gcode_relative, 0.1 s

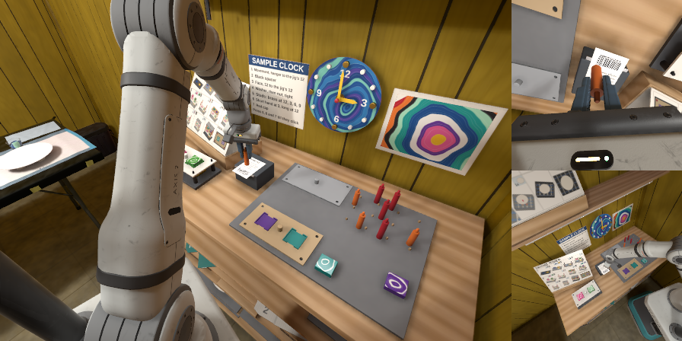R 499 379 174, 15 9 -99, -58 81 -1, 16. Camera 114 -206 660, 46 63 -63, 79 -61 -4

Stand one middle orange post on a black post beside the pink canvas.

G91 G1 X-11.2 Y21.9 Z1.5 A-0.1 B0.0 C1.8 S0.0
